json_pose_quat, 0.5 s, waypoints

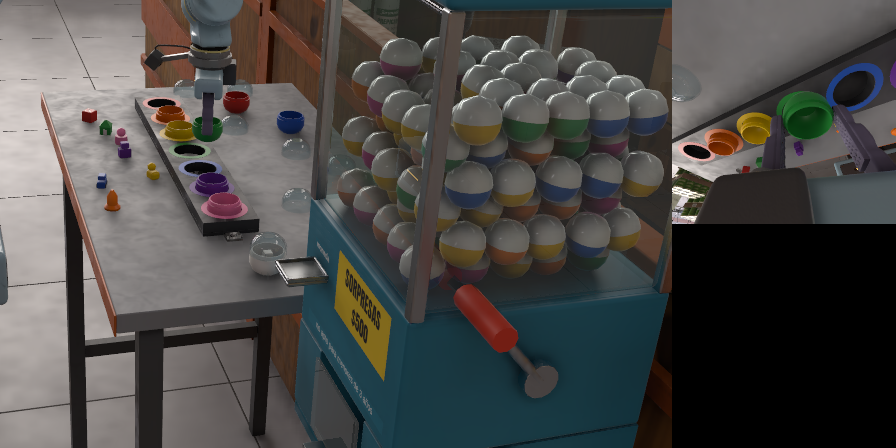R 532 227 78, 0 0 -100, -26 -97 0, 48. Base. Camera 111 -1404 703, 34 83 -43, 94 -34 8
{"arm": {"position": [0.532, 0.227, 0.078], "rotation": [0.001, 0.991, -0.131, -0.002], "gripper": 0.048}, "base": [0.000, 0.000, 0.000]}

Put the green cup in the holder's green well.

{"arm": {"position": [0.507, 0.240, 0.068], "rotation": [0.002, 0.991, -0.130, -0.003], "gripper": 0.046}}
